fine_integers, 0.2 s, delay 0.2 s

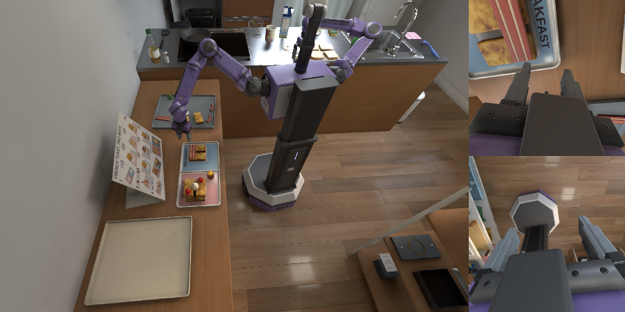R 379 -191 278, 0 0 -100, 0 -100 0, 94. L 14 649 83, 0 0 -100, 51 86 0, 49. Base. Camera -865 604 1044, 57 -17 -80, -25 -97 2
37852,-19071,27820,31413,21,16,9400,1449,64919,8298,-8371,-30272,38,4880,0,0,0

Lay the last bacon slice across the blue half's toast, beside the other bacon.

37854,-19090,27823,31417,24,16,9400,8310,67904,7982,-13626,-28265,58,4880,1,-2,5
